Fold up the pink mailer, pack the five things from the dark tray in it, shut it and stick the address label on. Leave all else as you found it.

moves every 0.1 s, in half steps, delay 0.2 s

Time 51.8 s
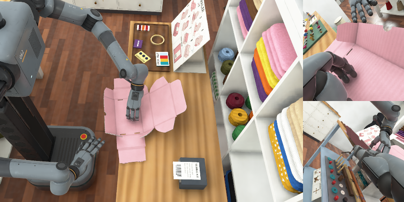C556 R442798362522592532541462583026t558603574i533643596m506650606r478647593e345728335 L489788424501600498515501599060t517491623i527414624m506414624r484413621e437716510

R580476449479490501500m500503496 L493482538503468500500t500502500
R593482478483492499500 L492488542498460499500
R602488495485492496500 L492508532498468499500
R604490502485494496500 L499526514501486498500
R606492503485494496500 L502526501
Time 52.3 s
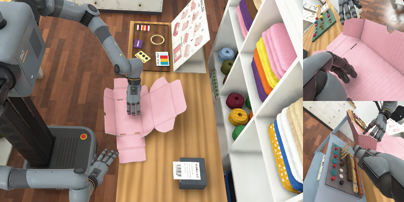C556 R463792346519597516532479592026t558603574i533643596m506649607r478644597e364727324 L487785431501600500493500600062t516492623i527414625m506414624r484413621e431715520

R604492502487494494500 L500516500i500499500
R606492503487494494500
R606492506487494497500 Li500497500
R607490507487494497500 Li500496500
R606490506485492496500 Li500496501
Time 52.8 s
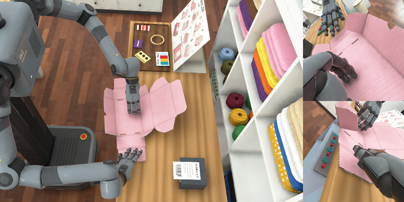C556 R491789346522597505526490596026t558603574i533643596m506649606r478644597e391729324 L487787433502600499486501599061t516493623i527416624m506414624r484413621e428717521

R579492505488494496500 Li500495501
R533498504 Lm500500501
R506502499
Li501495500
Li501495500
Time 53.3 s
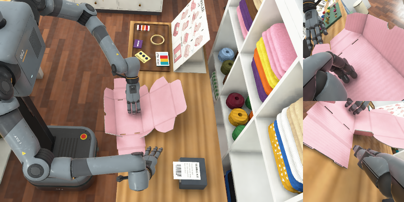C556 R513786347524597496521499598026t558603574i533643596m506649606r478644596e413725330 L487787433502600499487502599062t516493623i527416625m506414624r484413621e428717521

Li501494500
hold
R503504500 Li501493500
hold
Li501493500m500500499
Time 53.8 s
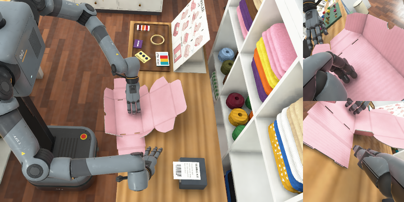C556 R513786347525597496521499598026t558603574i533643596m506649606r478644596e413725330 L487787433502600499487502599062t516493623i527416625m506414625r484413621e428717521

Li501492500
hold
R504506498 Li501492500m500500501
R505518497498496493500 Li501492500m500500501
R505528497496492489500
R501532496496490489500 Li501491500
R498526496496492489500 L500514500
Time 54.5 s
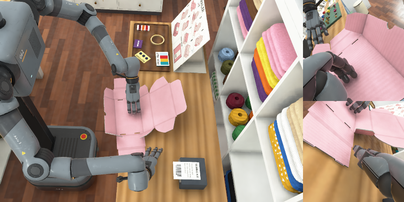C556 R514788347527596496520499598026t558603574i533643596m506649606r478644596e413725331 L487787433502600499486502599062t516493623i527415625m506414625r484413621e428717521

R487516497 L500510500
R478506495 L501506498504500501500
R468504492499504502500m500503495 L500506497504504501500
R464504491499510502500m500503495 L500506500503510500500i500498499
R461504491499512502500m500504494 L499504502503512500500i500502499m500499500
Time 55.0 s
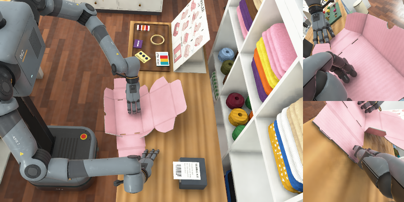C556 R511793346534594495515500599027t558603574i533644596m506650605r478644596e409727330 L487787433501600499487501599065t516493623i528409625m506414625r484413621e428717521

R459504493500512500500m500503494 L499504502503512500500i500504500
R461504494500510500500m500500498 L500504503502512501500i499505500m500499500
R467502496499510502500m500500499 L500506503502512501500i499505500
R480502496 L502510501i499506500
Ri500498502m500501500 L500514503m500498501
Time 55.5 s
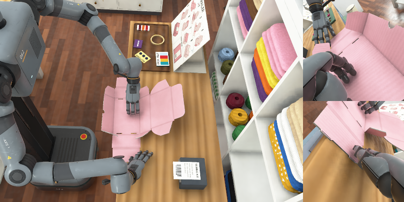C556 R501793344533594492525499597028t558603574i533644595m506652602r478644596e396730327 L487787433502600499497501600065t516493623i528409624m506414624r484413621e430716520

Li500505501
Ri500498502
R500504500i500498502 L500514503504500501500
Lt501499500i499506501
Ri500497503 Lm500497501
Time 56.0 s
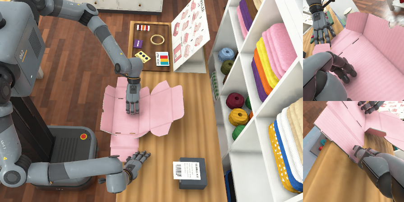C556 R499793344533594491528500596028t558603574i533643595m506653601r478644596e393730326 L487787433502600499500501600063t516493623i527412624m506415624r484413621e431715519

R496498499
R484480497503502500500
R466470498510506500500 Li499505500
R437488505517512501500i500501500
R412514513524516502500i500502499 Li499506500
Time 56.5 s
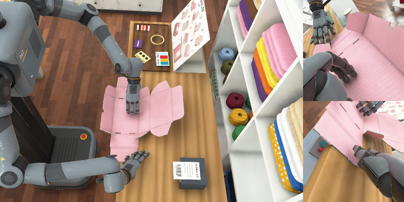C556 R496790344532594492530498595027t558603574i533641598m506653602r478644596e391730325 L487787433501600498500502600062t517492623i527413625m506414625r484413621e431715519

R401524517527518501500i500501499 Lm500497501
R398524518527518501500i500500499
R400524519529518503500
R398526520529518503500
R400524522529518503500 Lm500496500
